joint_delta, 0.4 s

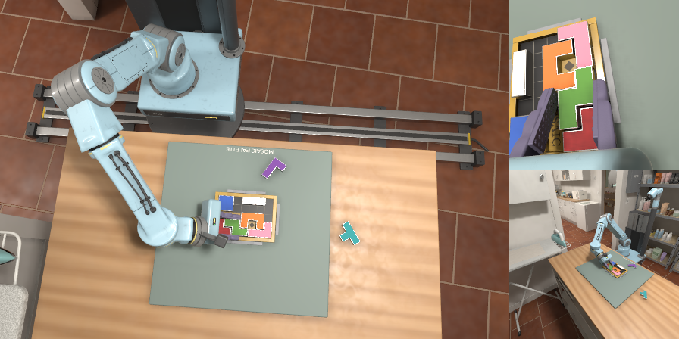R joints 16 38 41 93 -125 -55 -86, 582 261 42, -1 82 -57, 100 1 -1, 38. Torso joints 323. Base. Camera 633 323 1028, -22 -2 -98, -8 100 -1

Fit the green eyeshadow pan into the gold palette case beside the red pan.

R499505498504500507490489
